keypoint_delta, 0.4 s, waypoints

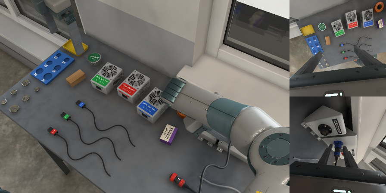R 232 776 392, 71 69 -14, 70 -65 29, 42. L -275 576 634, 0 100 0, 70 0 -71, 128. Base. Camera 858, -5 81 58, 100 6 0

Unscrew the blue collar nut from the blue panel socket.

R536475504416536518440564466 L500500500500500500500500500 B500500500
